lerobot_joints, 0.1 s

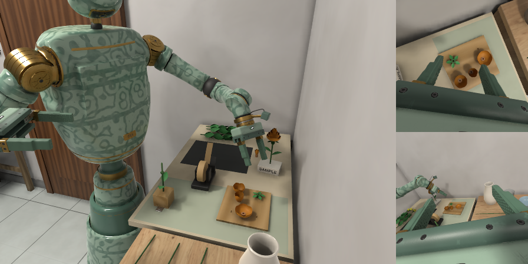R joints -22 34 53 137 -88 70 -55, 345 -343 399, 77 64 -7, 63 -77 -5, 110. L joints 55 33 -55 90 -158 81 5, 594 163 160, 49 -22 -84, -32 -95 6, 70. Torso joints 392. Base. Camera 879 -581 626, -52 74 -42, 82 58 -1
{"right_j1.pos": -21.8, "right_j2.pos": 33.6, "right_j3.pos": 53.5, "right_j4.pos": 136.7, "right_j5.pos": -88.0, "right_j6.pos": 69.6, "right_j7.pos": -54.6, "right_grip.pos": 100, "left_j1.pos": 54.5, "left_j2.pos": 33.1, "left_j3.pos": -55.0, "left_j4.pos": 90.3, "left_j5.pos": -157.5, "left_j6.pos": 80.9, "left_j7.pos": 5.0, "left_grip.pos": 64, "t1.pos": 391.7, "forward.pos": 0.0, "left.pos": 0.0, "turn_left.pos": 0.0}

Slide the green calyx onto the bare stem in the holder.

{"right_j1.pos": -21.8, "right_j2.pos": 33.6, "right_j3.pos": 53.5, "right_j4.pos": 136.7, "right_j5.pos": -88.0, "right_j6.pos": 69.7, "right_j7.pos": -54.7, "right_grip.pos": 100, "left_j1.pos": 60.8, "left_j2.pos": 29.0, "left_j3.pos": -64.9, "left_j4.pos": 79.2, "left_j5.pos": -155.7, "left_j6.pos": 79.7, "left_j7.pos": 9.6, "left_grip.pos": 64, "t1.pos": 391.6, "forward.pos": 0.0, "left.pos": 0.1, "turn_left.pos": 0.0}
